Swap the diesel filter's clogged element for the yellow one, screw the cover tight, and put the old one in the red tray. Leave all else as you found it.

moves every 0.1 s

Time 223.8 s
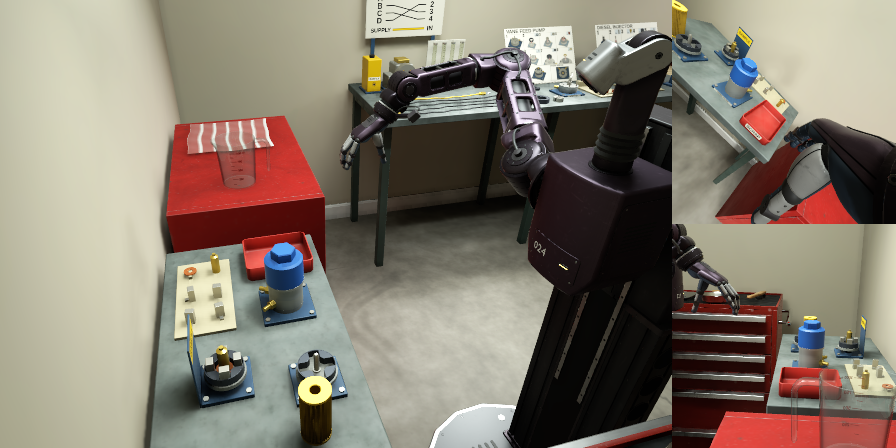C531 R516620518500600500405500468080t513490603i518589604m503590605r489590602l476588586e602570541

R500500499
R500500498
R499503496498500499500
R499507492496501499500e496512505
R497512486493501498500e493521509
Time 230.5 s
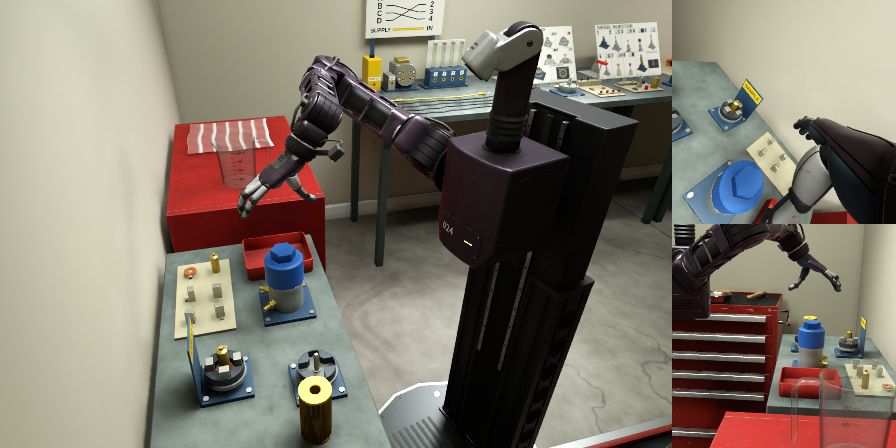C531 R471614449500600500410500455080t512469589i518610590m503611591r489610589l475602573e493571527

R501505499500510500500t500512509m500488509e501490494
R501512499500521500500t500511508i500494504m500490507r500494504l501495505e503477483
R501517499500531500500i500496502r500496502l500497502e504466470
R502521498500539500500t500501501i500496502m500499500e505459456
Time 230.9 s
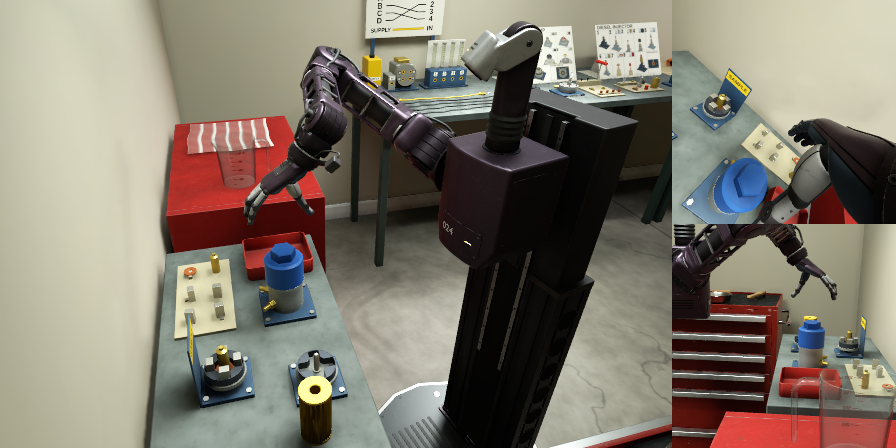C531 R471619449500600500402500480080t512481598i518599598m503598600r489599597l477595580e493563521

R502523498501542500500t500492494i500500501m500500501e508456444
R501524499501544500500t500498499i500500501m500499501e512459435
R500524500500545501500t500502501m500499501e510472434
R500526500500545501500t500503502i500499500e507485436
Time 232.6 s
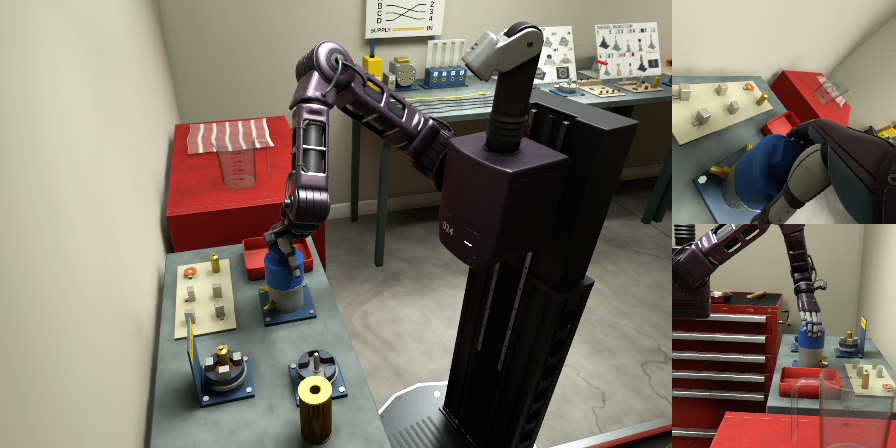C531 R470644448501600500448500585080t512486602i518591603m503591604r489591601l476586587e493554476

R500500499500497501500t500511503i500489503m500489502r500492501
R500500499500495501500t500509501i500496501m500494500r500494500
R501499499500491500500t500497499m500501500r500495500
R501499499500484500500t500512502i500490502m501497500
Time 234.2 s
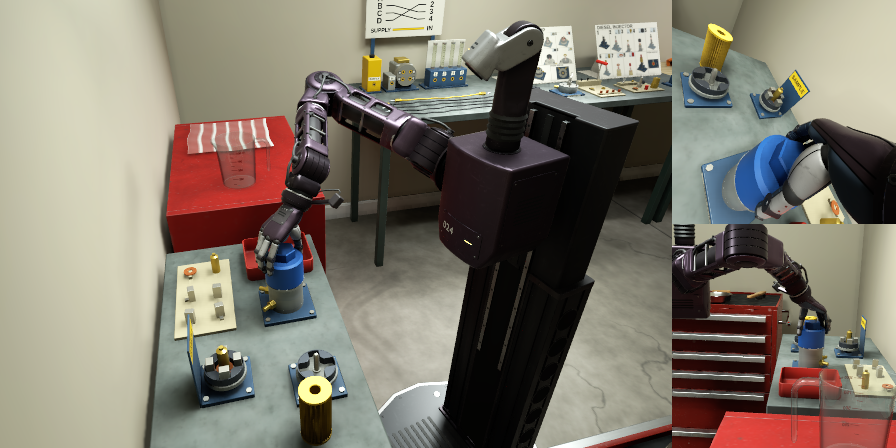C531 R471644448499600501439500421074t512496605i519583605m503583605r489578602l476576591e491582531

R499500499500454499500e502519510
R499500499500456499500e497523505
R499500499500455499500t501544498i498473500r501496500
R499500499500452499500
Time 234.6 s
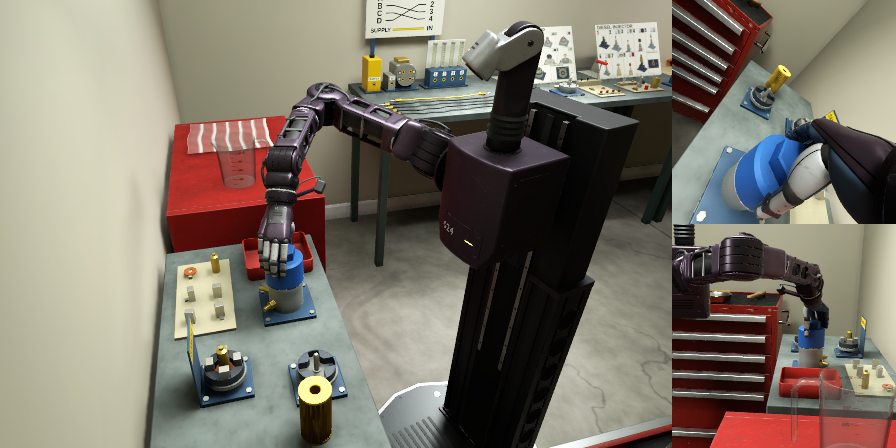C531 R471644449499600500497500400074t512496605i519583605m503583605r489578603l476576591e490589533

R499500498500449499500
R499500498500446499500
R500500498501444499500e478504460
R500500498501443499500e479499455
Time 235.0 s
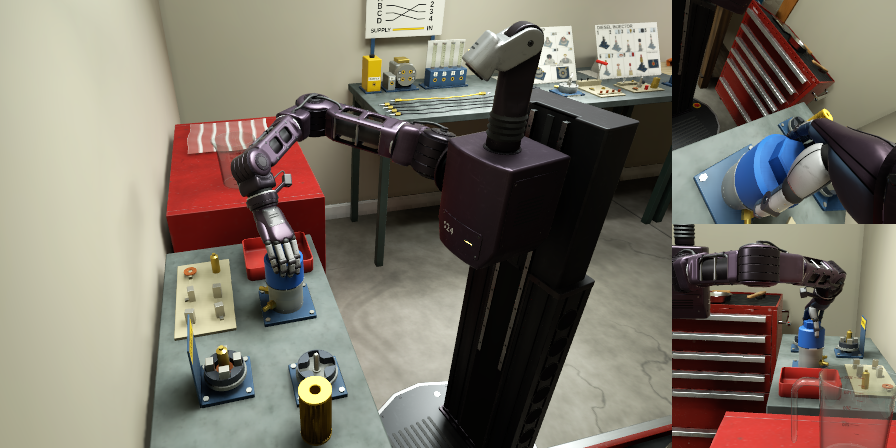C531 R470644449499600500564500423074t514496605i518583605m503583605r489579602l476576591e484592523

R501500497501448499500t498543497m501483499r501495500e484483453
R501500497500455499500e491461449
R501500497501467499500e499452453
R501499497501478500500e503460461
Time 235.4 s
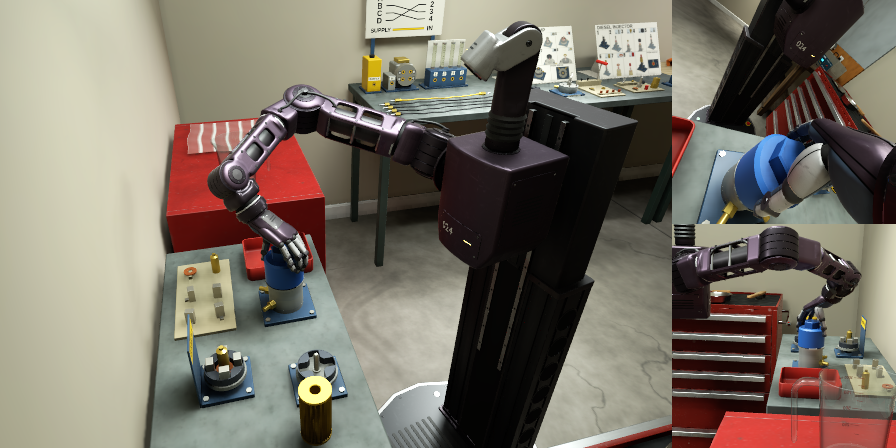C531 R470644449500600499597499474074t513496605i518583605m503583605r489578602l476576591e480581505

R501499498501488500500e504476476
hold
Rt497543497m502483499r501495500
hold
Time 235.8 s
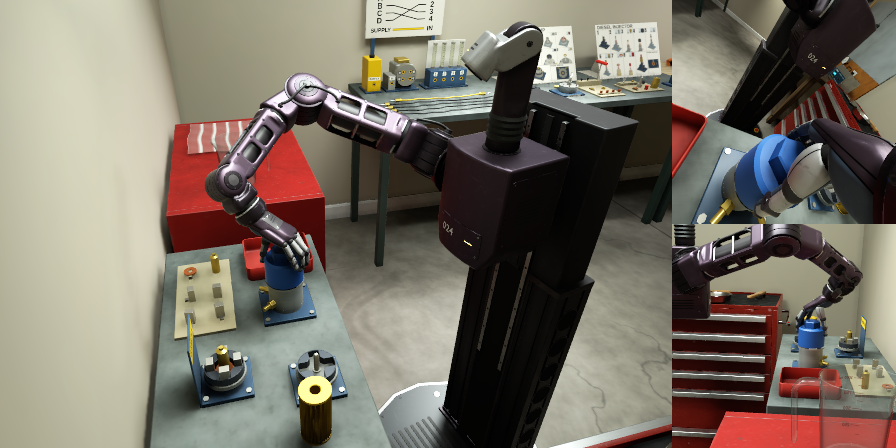C531 R470644449500600499599499485074t513496605i518583605m503583605r489579602l476576591e481575499

hold
Rt498526501i498483501m501490500r501497500
R501500497500501500500t500504501i499497501m500498500r500499500
Rt500498500i500502500m500502500r500502500l500502499
R501499498500502500500t500497499i500504500m500504500r500504500l500504499
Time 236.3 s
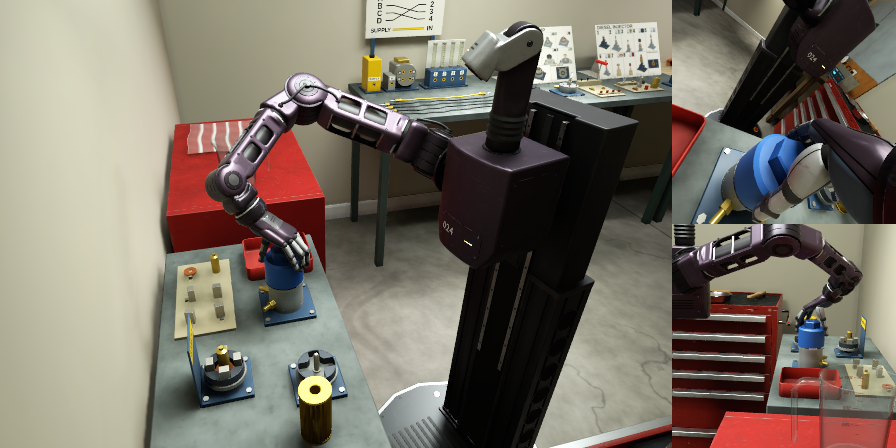C531 R470644448500600499599500484080t513492604i519586605m504585605r489580602l476577591e481575499

R501500498501503500500t500496498i499508498m500508499r500512500l500509496e499504504
R501500499501504500500t499488494i499512495m500511496r500515497l500516491e499506507
R501500500500507500500t500490495i499509495m500508497e499508511
R501499500500513500500t500494497i499503498r500506497e500509517
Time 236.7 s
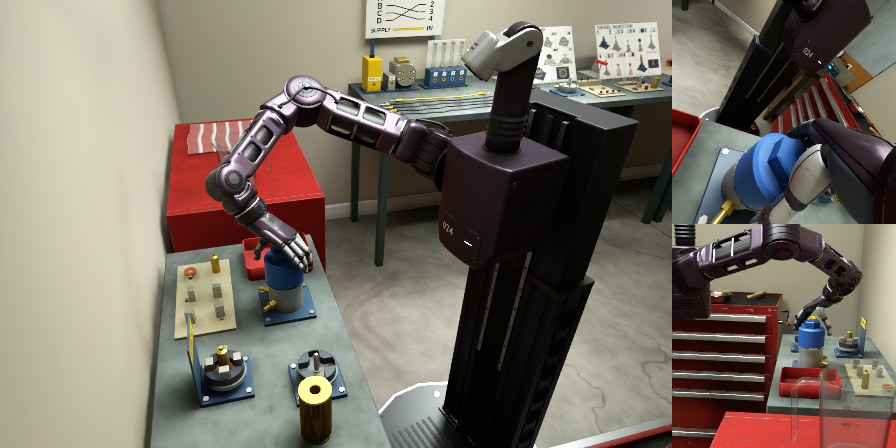C531 R470644448500600500597500477080t513483599i518597600m504595602r489595600l476592583e480577501

R502499499500522500500e502512526
R502500499500532500500t501501501e504517535
R501500500500544500500t500501501e509523547
R501499501500553500500e514524552
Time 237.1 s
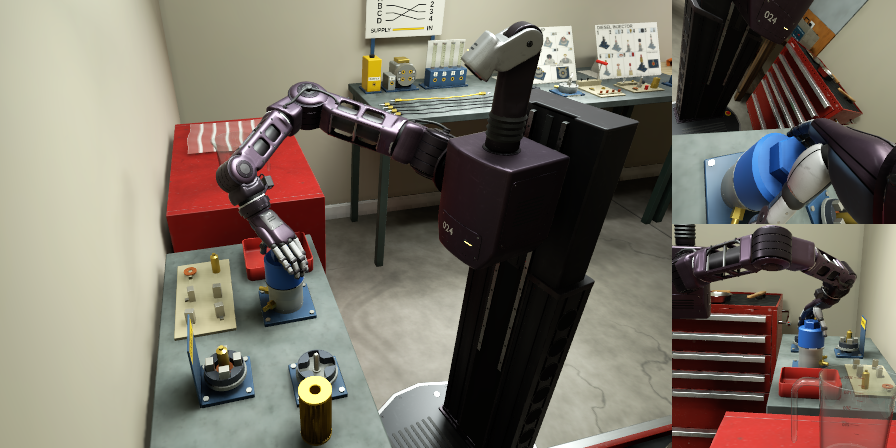C531 R470644448500600500575500434080t513483600i517596601m504596602r489596599l476594582e482583514

R501498501500558500500t499500500
R502498500500559500500e521504541
R502499499500554500500
R502499498499548500500
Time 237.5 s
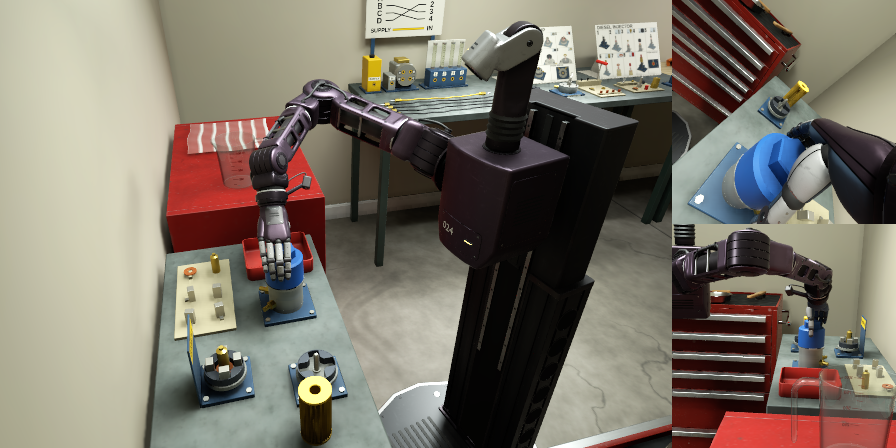C531 R470644449500600501509501400080t513483600i517596601m504596602r489596599l476594582e489586530

R501500498500545500500e510497513
R502500499500544500500e506506510
R501500499500544500500e500515505
R500499499500548500500e494515497
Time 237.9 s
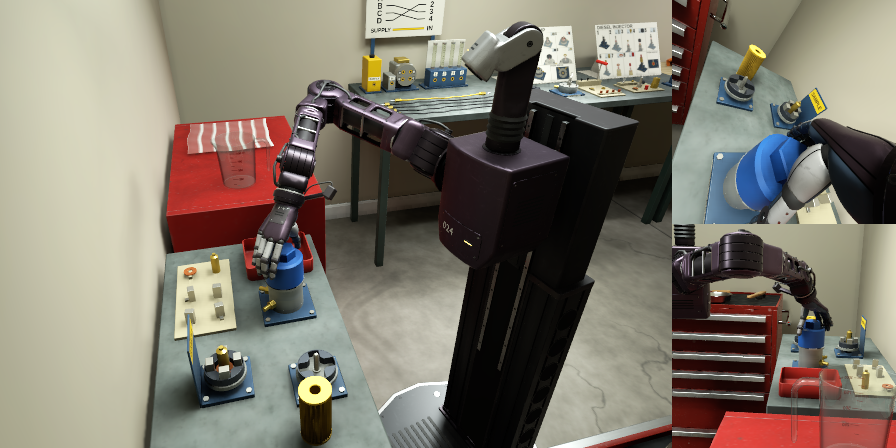C531 R471644449500600501451501413080t513483600i517596601m504596602r489596599l476594582e491587534

R499499499499555500500
R499499498499559501500e483488469
R500499497500560501500e480470452
R500500498501560500500e485452436
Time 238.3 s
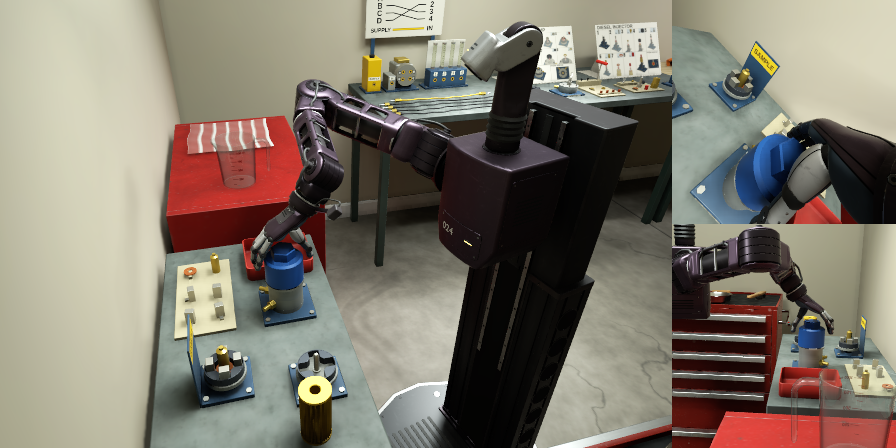C531 R471644448501600500404501473080t513483600i517596601m504596602r489596599l476594582e485584523

R500500499501560500500e495439426
R499499501501561501500e506439421
R500498501502561501500e515447422
R500498501502556501500e520460432
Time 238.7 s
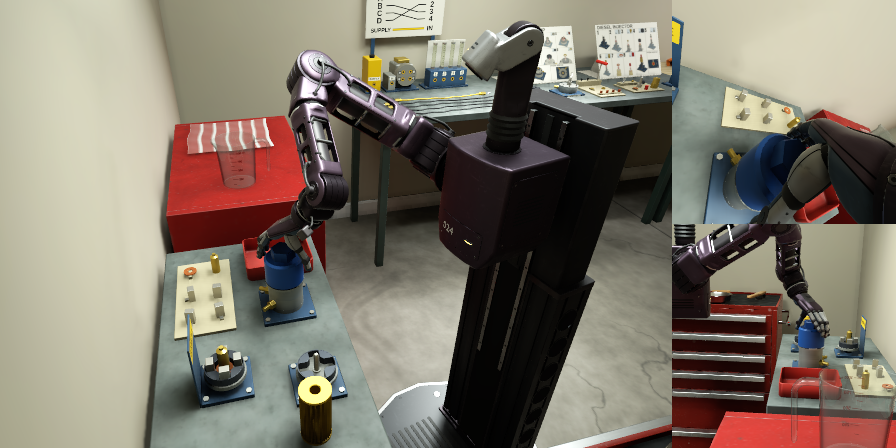C531 R471644448501600500414501551080t513483600i517596601m504596602r489596599l476594582e486562494

R500498501501548501500e521471444
R500498500500536500500e518481460
R500499500500525500500
R500499499500515500500
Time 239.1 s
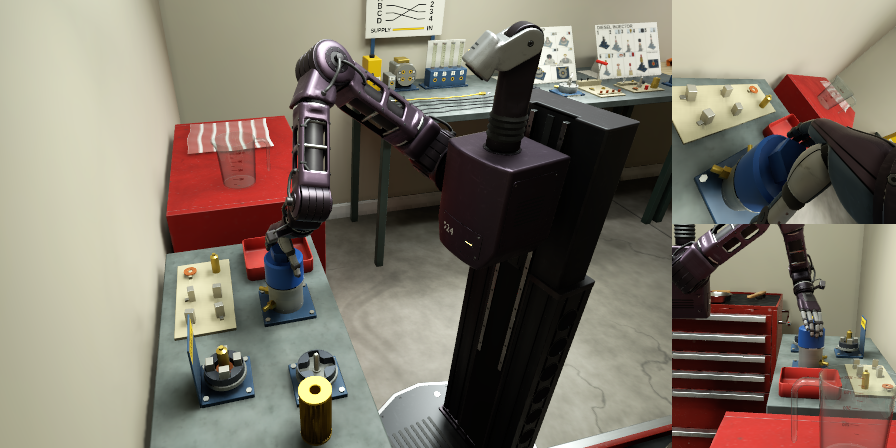C531 R470644449500600500446500584080t513483600i517596601m504596602r489596599l476594582e492554477

hold
hold
hold
R502499499500499500500t500505503i500492504m500492503r500493503l500490506
R502499499500497500500t500512504i500488504m500488503r500488503l500487508
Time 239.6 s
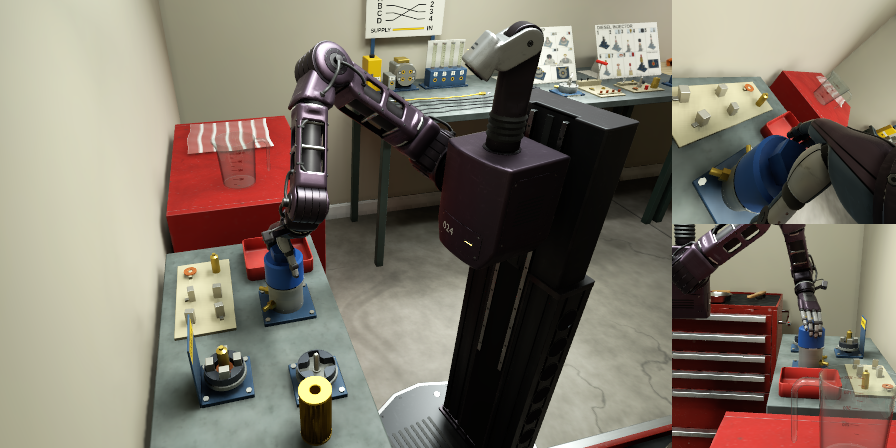C531 R470644448500600500448500585080t513484601i517594601m504594603r489595599l476592583e492554476

R501500500500494500500t500513504i500487504m500488503r500488503e503497500
R501500500500490500500i500493502m500496501r500495501l500497502
R501499500501483500500t500511503i500497502r500497500
R501499499500473501500t500528503i500489503m500496501
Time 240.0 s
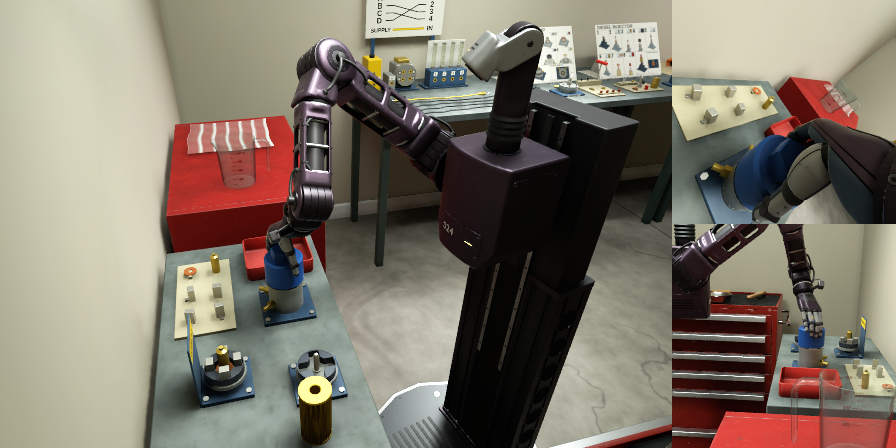C531 R470644448501600500437500578079t513493604i517585605m504585605r489584602l476582589e493553477

R501500500500459500500t501544499i500478503m500490500
R500501501500447500500i500476503e495502543
R500501501500440500500t501544497i500473503m500486500r500497500l501498501e489514562
R500501501500438500500i499473502e486532579
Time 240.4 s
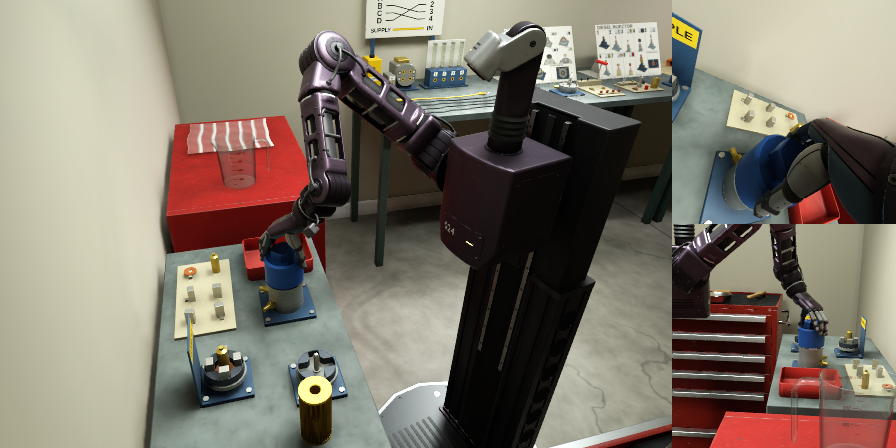C531 R471643448500600500403500523076t513497605i518586605m503585606r489582602l476583589e492553492

R499501500500438499500e488549589
R499501500500439500500r500493501e496559586
R499501500499441500500e505557573
R499502500500443500500
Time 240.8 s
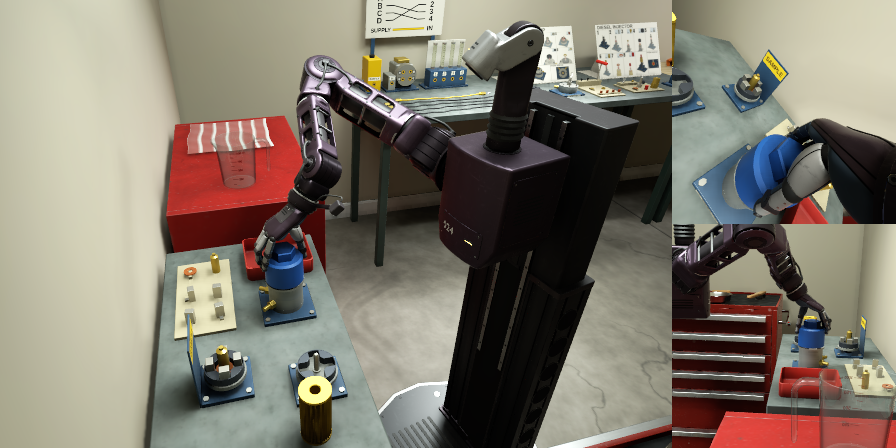C531 R471643449500600501417501444075t514497605i517585605m503584606r489580602l477581589e490573524

R499502500500448500500t499543496r501496500e510523531
R499501499499453500500e505522518
R498501499499456500500e499528511
R498501499500456500500e494530504
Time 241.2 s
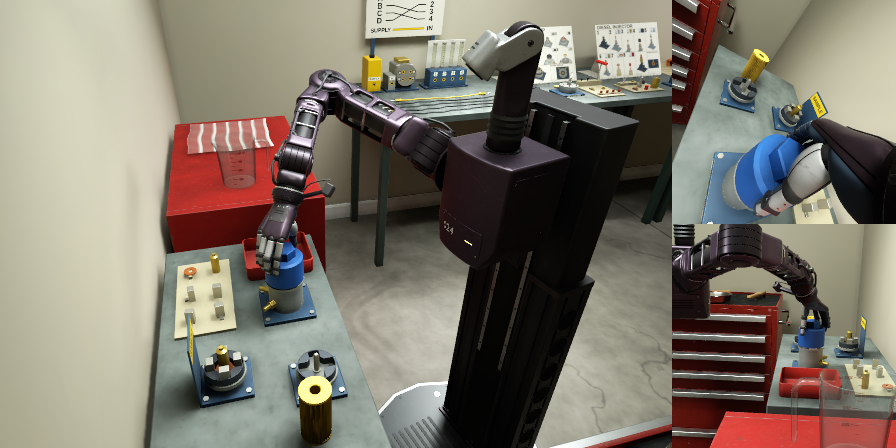C531 R471643449500600501470500405075t514497605i517585605m503584606r489579602l477581589e492582533

R499501499500454500500t498543497m501486500r501498500e490530497
R499501498500451499500
R499501498500446499500
R499501498500441499500r500496501
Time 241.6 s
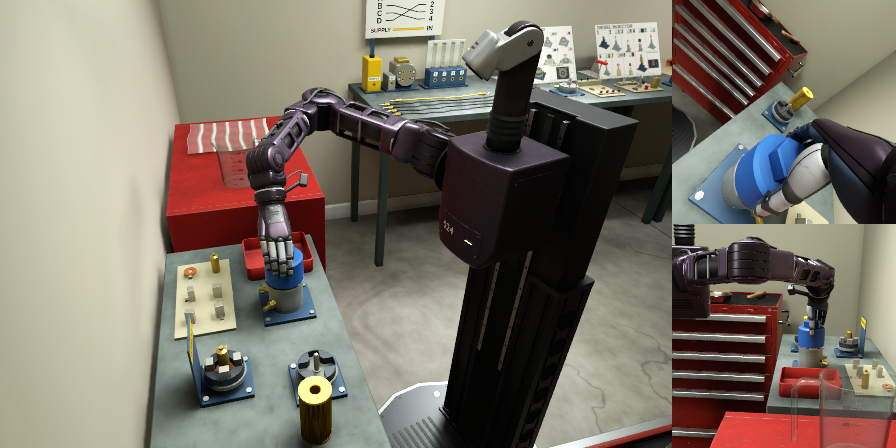C531 R470643449499600500534501406075t513497605i518585605m504584606r490580602l477581589e487591529

R500501498500438499500e477503456
R500501498500440499500e480493452
R501501497500448500500r501495500e488468450
R501501498500460500500e496453450
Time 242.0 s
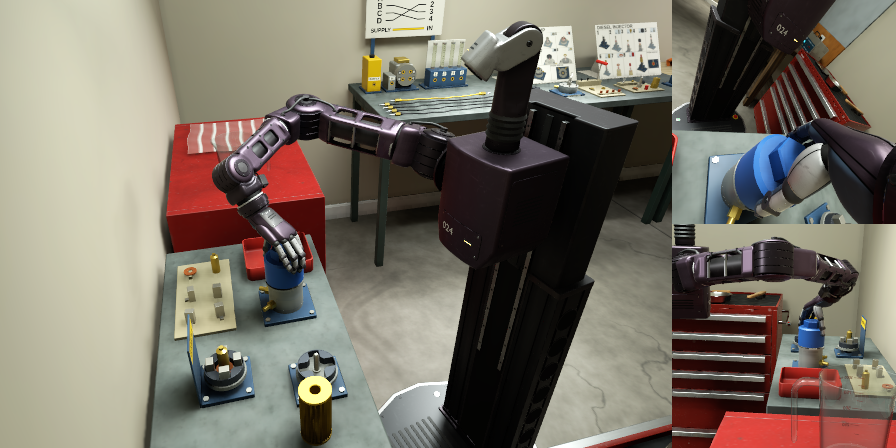C531 R470643449500600499591499458075t513497605i518584605m504584606r489579602l477581589e480587512

R501501498501472500500e502454456
R501501499501483500500r500498500e504469468
R501501499
R501501499500497500500
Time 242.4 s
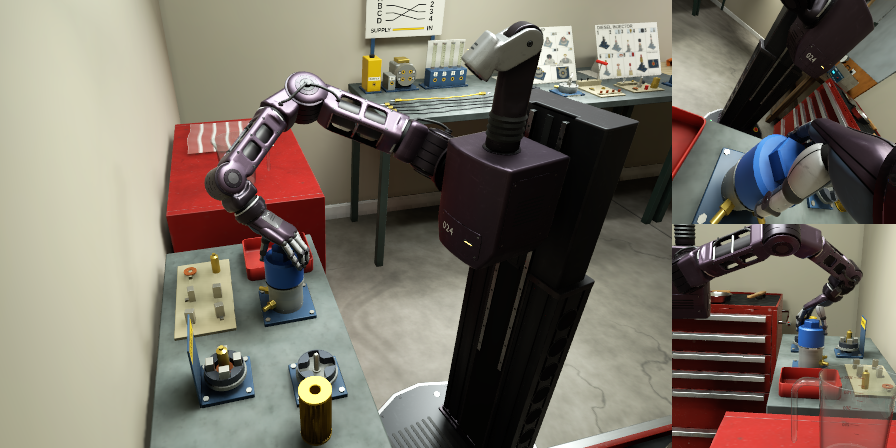C531 R470643449500600500599500484075t512497605i518584605m504584606r489580602l477581589e481574499

hold
hold
Rt500537499i499478502m501488500
R501501498500501500500t500515502i500491502m500495500r500499500
R501501498500502500500t500499500i500501500m500501500r500501500
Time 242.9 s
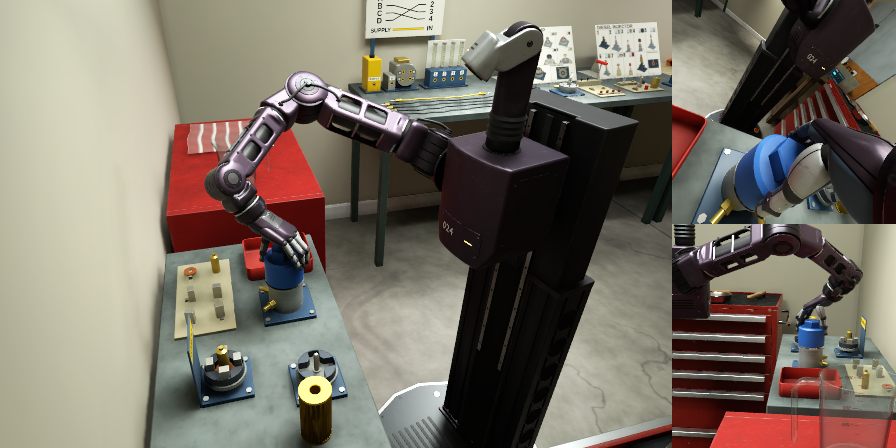C531 R470643449500600499599500485075t512496605i518585605m504584606r489580602l477581589e481574499

R501501498500504500500t500498499i500502499m500503500r500503500l500502499
R501501499501508500500t500497499i499504499m500505500r500505500l500504498e499506510
R501500499501513500500t500489495i499509495m500511496r500515497l500512492e499510517
R501500499500522500500t501488495i499510495m500509497l499512493e500516527
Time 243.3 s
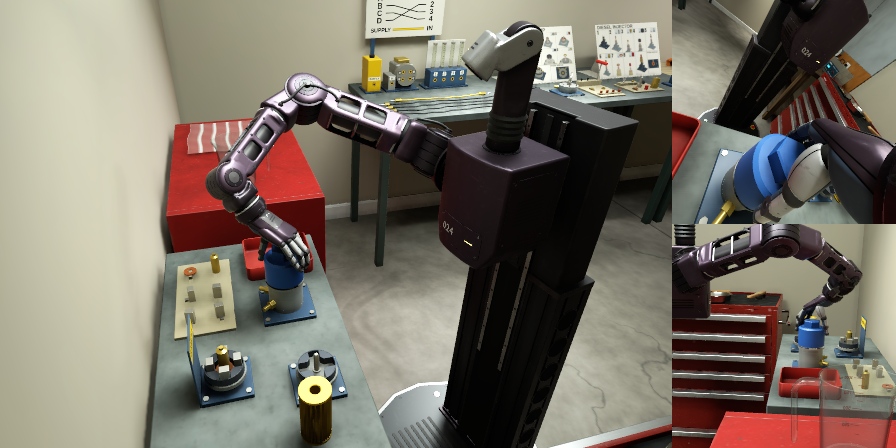C531 R470643448500600500597500475080t512491603i518591603m504590605r489587602l477585588e481576502

R501500500500532500500t501492496i500505497m500505497e504517536
R501500500500544501500t500498499i500504497e508522547
R502499500500553501500e513524552
R502499500499559500500i500503498e518520551
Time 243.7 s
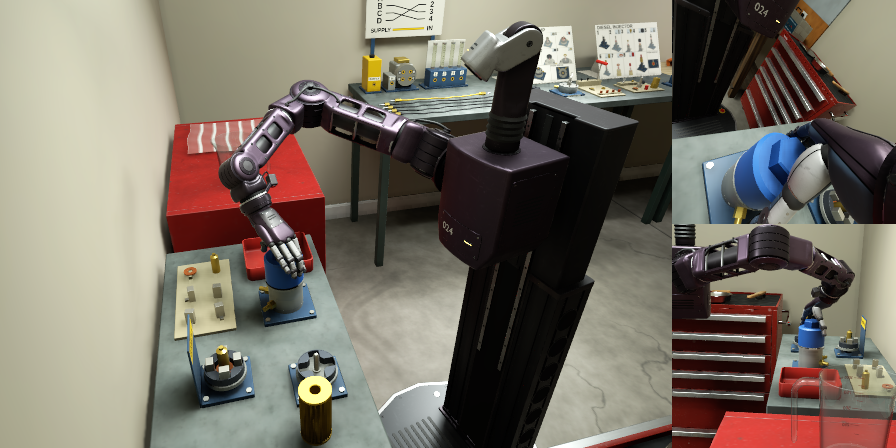C531 R470643448499600501569501428080t512483600i517594602m504595602r489596599l476593582e483584519

R501499500499559500500e521510544
R501498499499554500500
R502499499500548500500i501504497
R502500499500545499500i501503498e511493513
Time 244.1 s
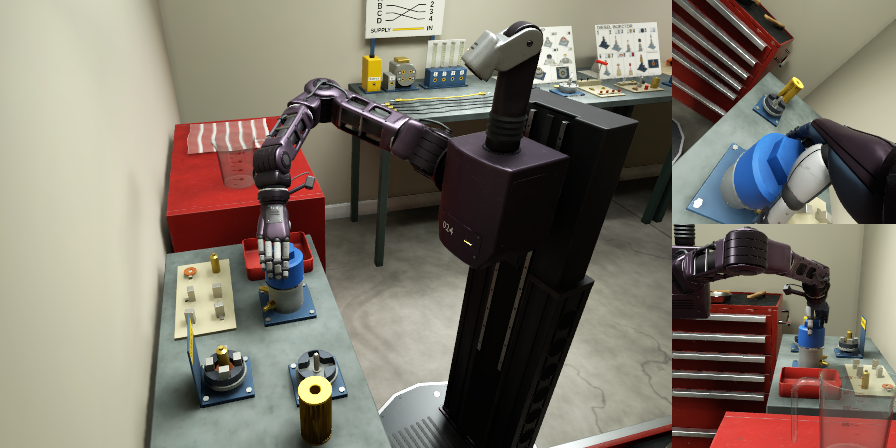C531 R470643449499600501502501400080t512483600i517594602m504595602r489596599l476593582e490584532

R502500499500545499500e506503509
R501500499500545500500i500503498e501513507
R500500499500549501500i500503498e494514496
R499499499500555501500i500504498
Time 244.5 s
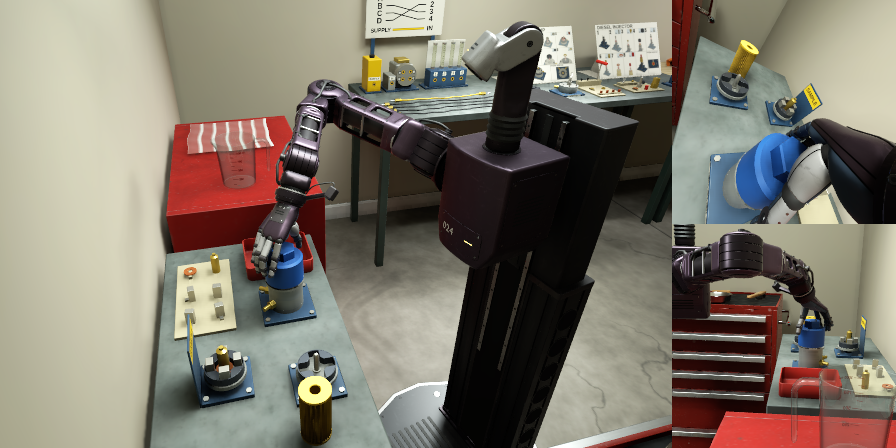C531 R471643449500600501444501417080t512483600i518594602m504595602r489596599l476593582e491587533

R499499498499559501500i500504497e482491469
R500499497499560501500i500503497e480475453
R500500497500560500500i500502498e485455437
R500499498500560500500e496439426
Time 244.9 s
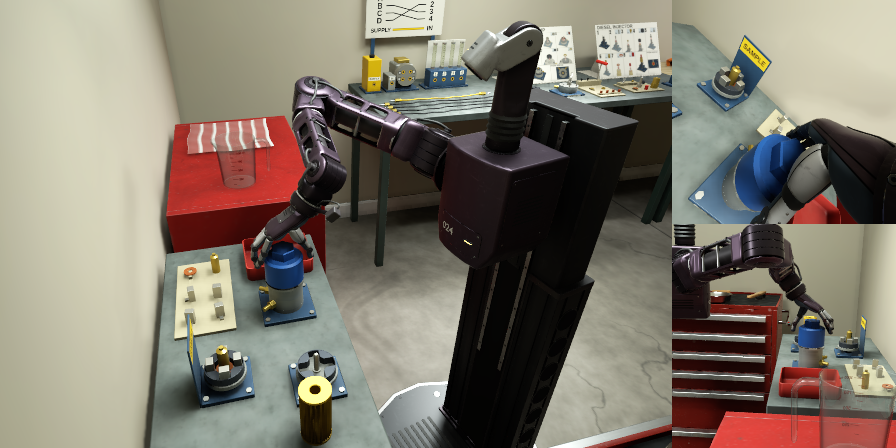C531 R471643448501600500402501483080t512483600i518595602m504595602r489596599l476593582e484578516

R499499500501561501500e506440423
R500498501501561501500e513452426
R500499501501556500500i500503498e517465436
R500499500501548500500i500503498e518474448
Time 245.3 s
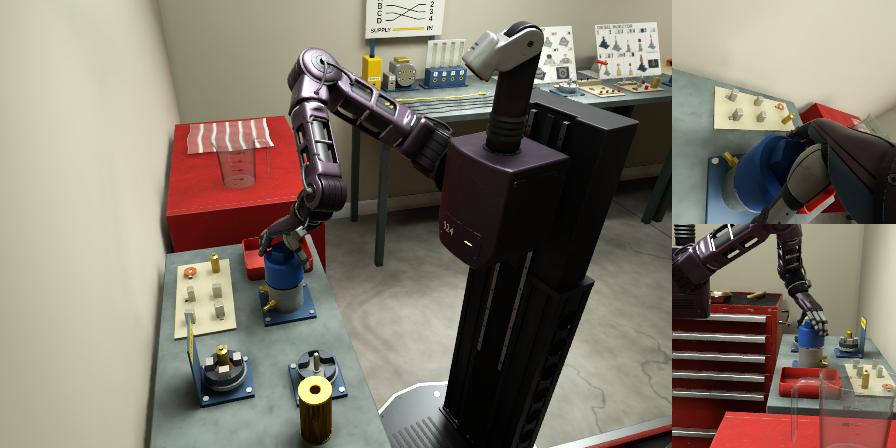C531 R470643448500600500419500559080t512483600i518594602m504595602r489596599l476593582e488559488

R500499500501536500500i500503498e516481460
R501498499500525500500e513487472
R501499499500514500500
R501499500500506500500
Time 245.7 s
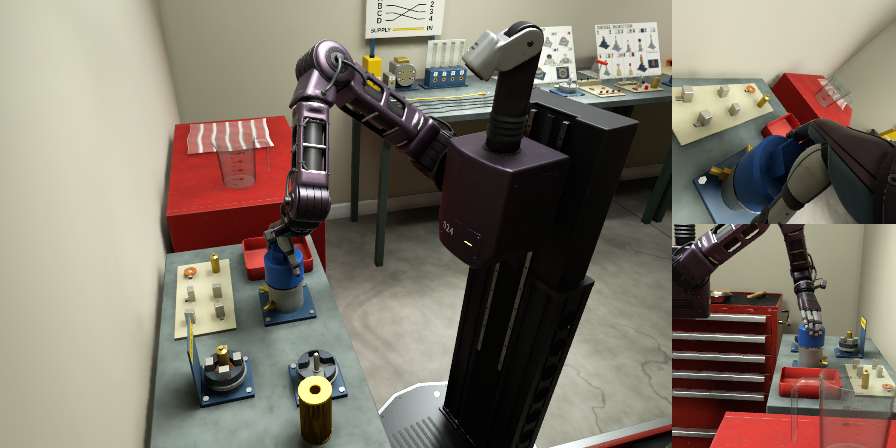C531 R470643448500600500447500585080t512483600i518594602m504595602r489596599l476593582e493554476

hold
hold
hold
R502500499500499500500t500505503i500491503m500493503r500493503l500490506
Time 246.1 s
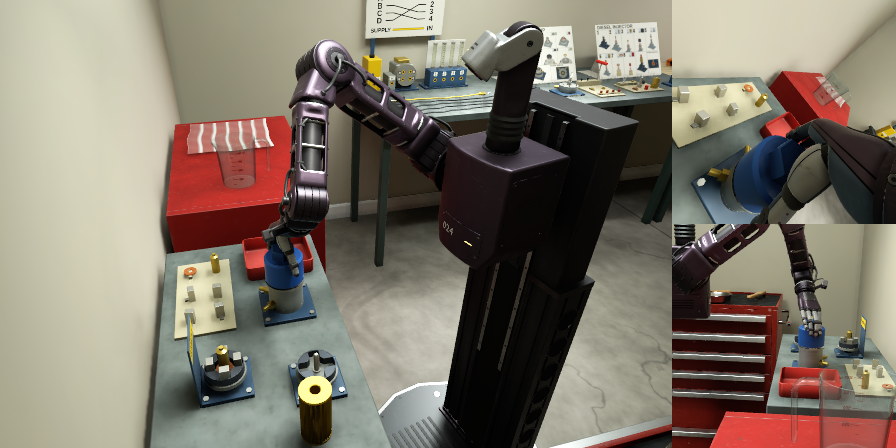C531 R470643449500600500448500585080t512483600i518594602m504595602r489596599l476593582e493554476

R501500499500498500500t500512504m500489503r500488503l500488507
R501500499500495500500t500513504m500489503r500488502l500494504
R502499498500490500500t500511502i500501500r500493501l500497502
R502499498500482500500t500512503i500492502r500497500l500501500e504494505
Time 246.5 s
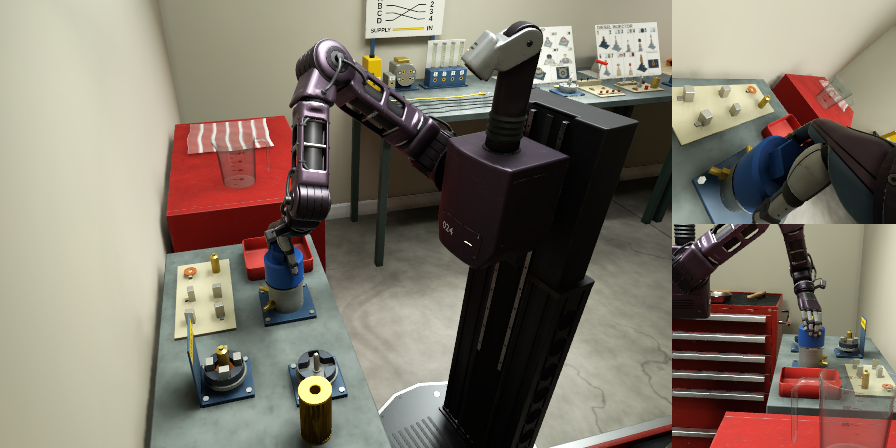C531 R470643449500600500442500582080t512492603i517588605m504584605r489583602l476583589e493553477

R501500499500473500500t501527503i500482504m500494501
R501500500500459500500t501540499i500473503m500489500e500496527
R501500500500447500500i500475503e495503544
R501501500500440500500t502544499i500472501m500485499r500495500l500497501e489515563
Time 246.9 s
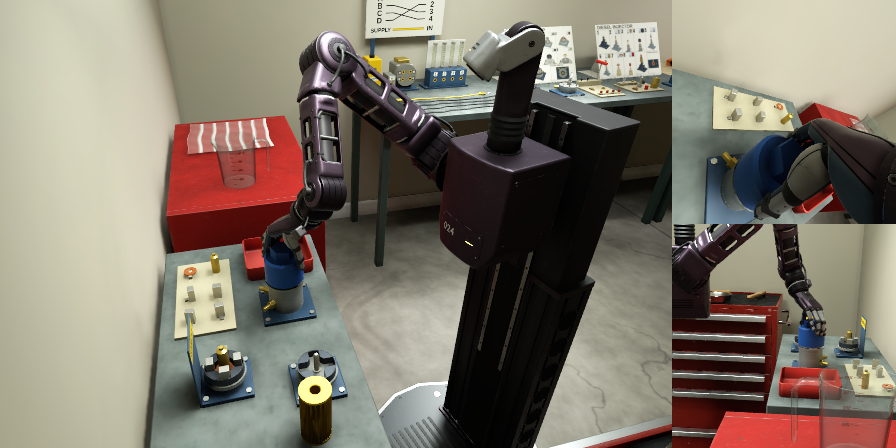C531 R470643448500600501410500543075t512496605i518585606m504583606r489582602l477581589e493552486

R500501500499438500500e485534580
R500501499499438499500e488551590
R500501499499439500500r500494501e496561587
R500501500500442501500e505556569
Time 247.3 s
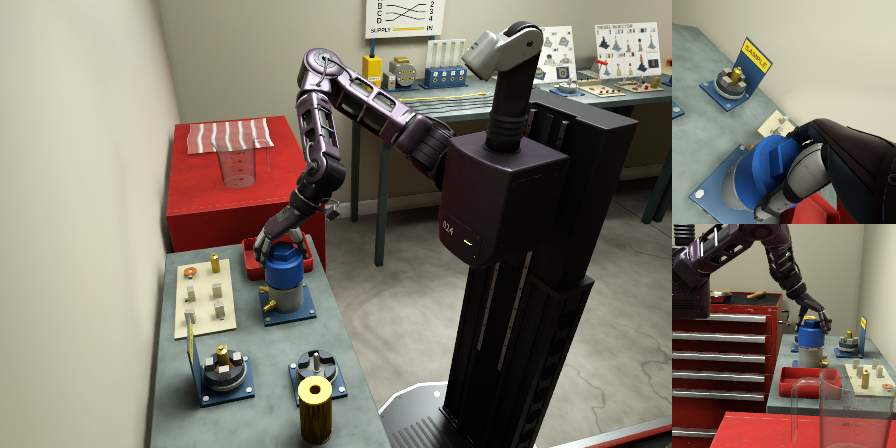C531 R471643448501600500408501462075t512495605i518583606m503583606r489578602l477575591e489568518

R500501500500444501500
R500501500500449500500
R500501500499453500500e506517517
R500501500499457500500e500526513
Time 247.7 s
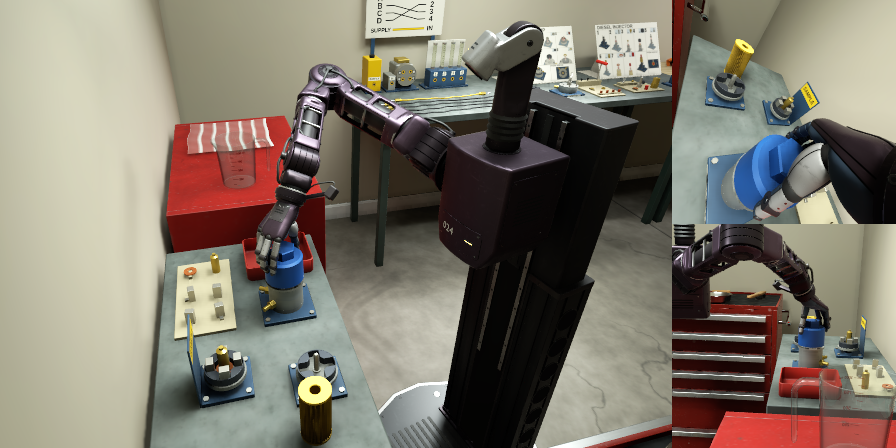C531 R470642449500600501455501411075t513495605i518583606m503583606r489578602l477576591e492578532

R499501500499457500500t500543498i498474500r501496500e495533508
R500501499500454500500e490533499
R500501499499451500500
R500501499499446499500
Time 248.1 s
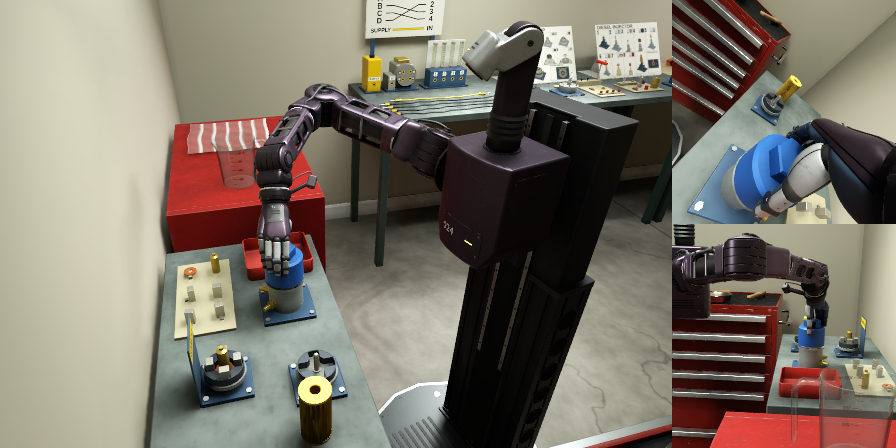C531 R470642449499600501515501401075t513496605i518584605m503583606r489578602l477576591e489589531

R500501499499441499500
R500501499500439499500t498542498i499473501m502484499r501495500e478505459
R500501499500440499500e481493454
R501501498500448499500e488469451
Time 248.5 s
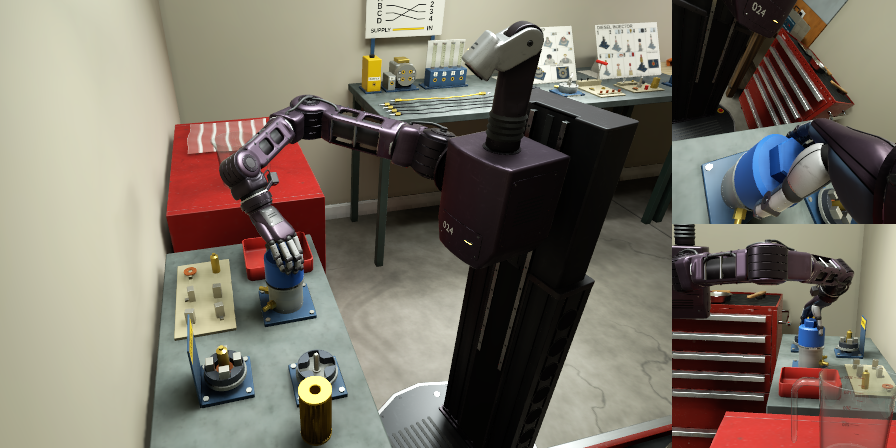C531 R470642449499600500581501441075t513496605i518584605m503583605r489578602l477576591e481591517

R502501499500458499500e495454449
R501501499500471500500e502454456
R501500500500481500500e504467466
R501500500500491500500
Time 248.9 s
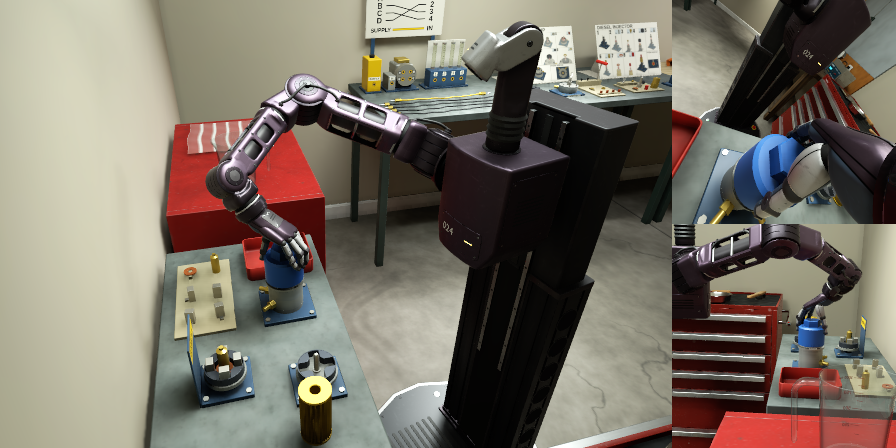C531 R470642448500600499598500482075t513496605i519584605m504583605r489578602l477577591e481574500

hold
hold
Rt499527502i498482502m501489500r501496500
Rt500506501i499496501m500497500r500499500l500501500
R501501499501502499500t501499499i500501500m500501500r500501500
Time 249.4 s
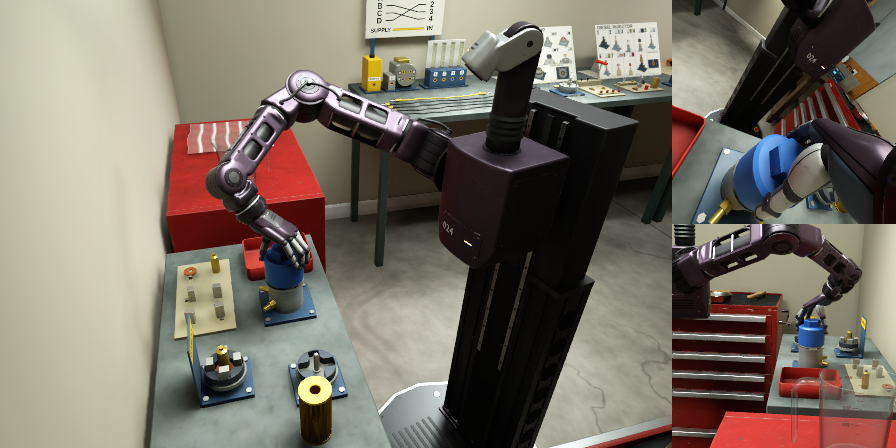C531 R470642449500600499599500484077t512494605i518584605m504583605r489578602l477577591e481573499

R500501499500503499500t500497498i500504500m500504500r500504500l500503499
R500500499500508500500t500494497i500507498m500509498r500509500l500507497e499506509
R501500499500513500500t499488495i499511495m500512496r500515497l500513493e499510517
R501500500500522500500t500492497i499510495m500508497r500514497e500514526
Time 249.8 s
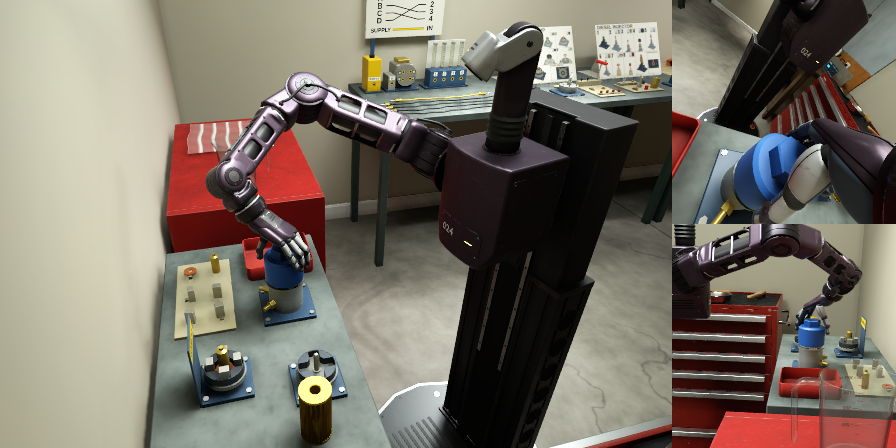C531 R470643448500600500597500474080t512488602i519591603m504592604r489587602l477584588e481575502

R501500500500531500500i499505497e503517536
R501499500500544500500t501500500i500500499l500503498e508521547
R502499500500554500500i500498501l499503498e513525553
R502499500500559500500l499503498e518524553
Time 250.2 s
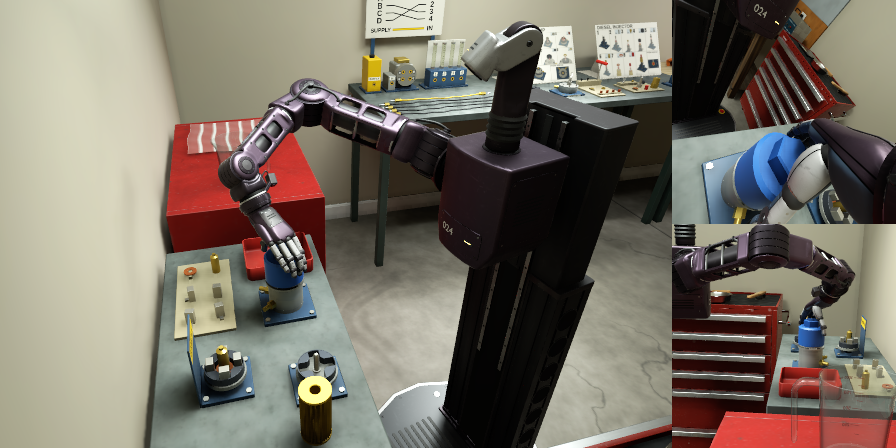C531 R470643449500600500569500427080t513484600i518596600m504596602r489596599l477591583e483583519

R502498500500559500500
R501499499500554500500
R502499498499548500500
R502500498499544500500e511492512
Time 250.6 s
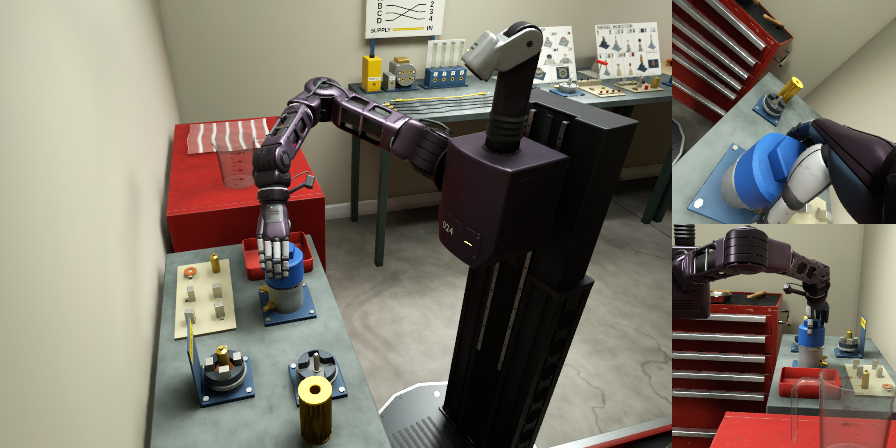C531 R470643449500600501502501400080t513484600i518595601m504596602r489596599l476593582e491584532

R502499499500543500500e507501511
R501500499500543500500e501511506
R500500499500547500500e495514499
R499500499500554500500
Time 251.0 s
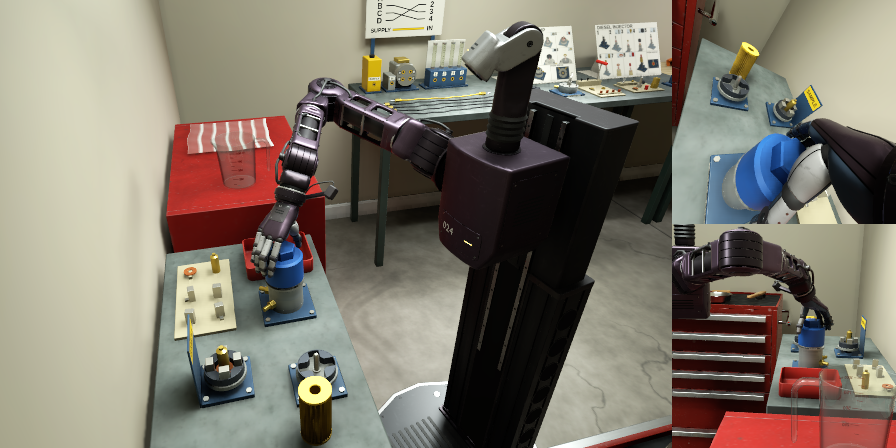C531 R471643449500600501445501416080t513484600i518595601m504596602r489596599l476593582e491586533

R499499498500559501500e482492470
R500499498500560501500e481474454
R500499498500560501500e485457440
R500499499500561500500e494445429
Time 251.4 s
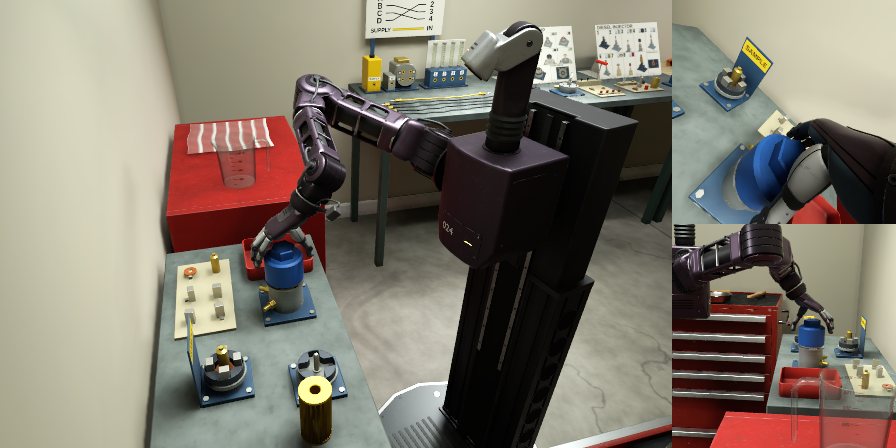C531 R471643448501600500402501481080t513484600i518595601m504596602r489596599l476593582e485578517

R500499500501561500500e505443422
R500499500502560500500e514448423
R500499501502557501500e520458429
R500498500501549501500e521470442
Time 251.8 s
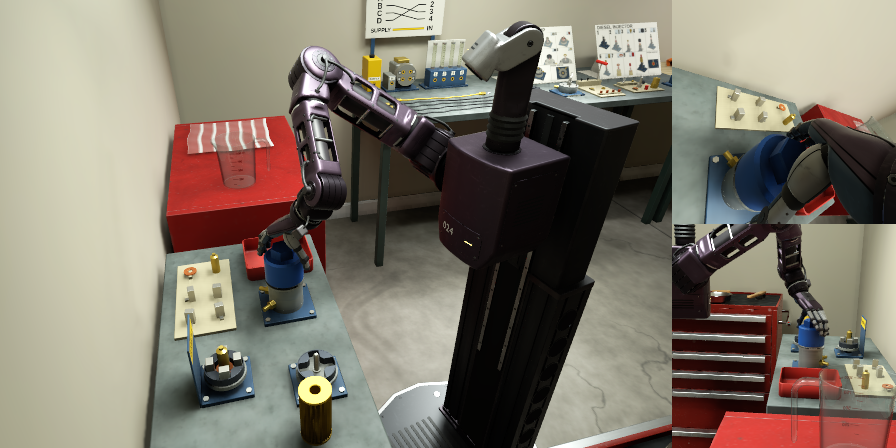C531 R470643448501600500418501557080t513484600i518595601m504596602r489596599l476593582e488558488

R500498500500538501500e518481458
R500498499500526500500e512490473
R501499500500515500500
hold
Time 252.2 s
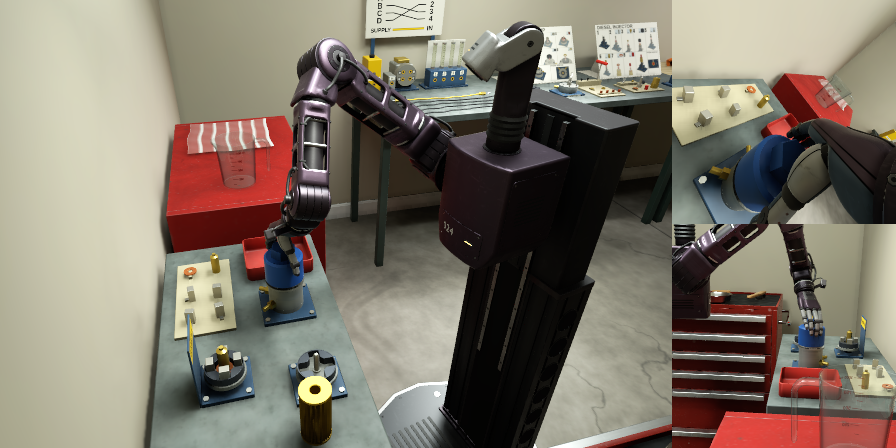C531 R470643448500600500447500585080t513484600i518595601m504596602r489596599l476593582e493553476

R501500500500502500500
hold
hold
R501499499501499500500t500503502i500494503m500494503r500492503l500492505
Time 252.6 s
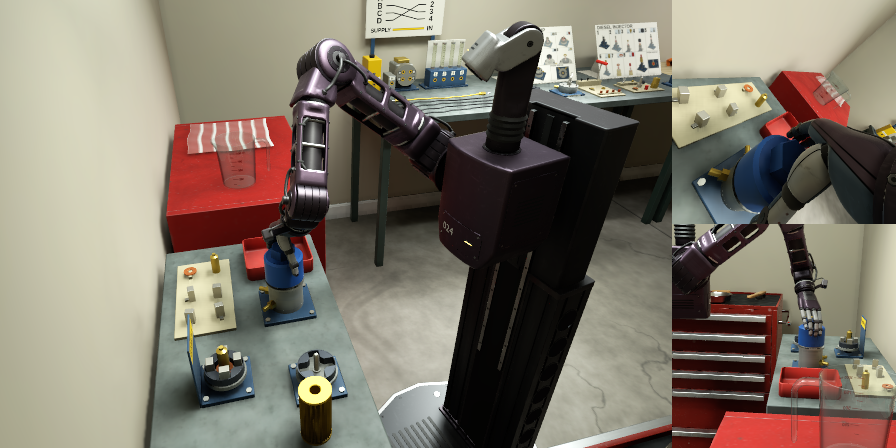C531 R470643449500600500448500586080t513484600i518595601m504595602r489596599l476593582e493553476

R501499499501497500500t500511504i500487504m500488503r500486503l501488507
R501499499500494500500t500511504i500487504m500488503r500487502
R501499499500490500500t500510503i500491502m500490501r500494501
R502499500500483500500t500505501i500497501r500496500l500498501
